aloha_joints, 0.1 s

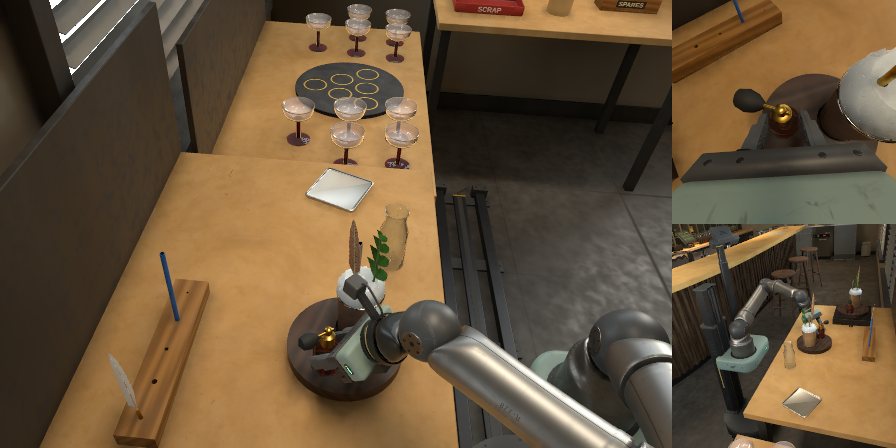R joints -86 68 -105 125 -108 -49 166, 520 56 924, 57 -34 -75, -52 -86 0, 45. Torso joints 375. Base. Camera 504 571 1653, 2 -74 -67, -100 -7 4
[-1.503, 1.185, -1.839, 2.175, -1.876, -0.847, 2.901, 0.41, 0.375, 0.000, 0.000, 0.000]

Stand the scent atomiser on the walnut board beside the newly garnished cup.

[-1.502, 1.188, -1.827, 2.182, -1.864, -0.837, 2.895, 0.36, 0.376, 0.000, 0.000, 0.000]
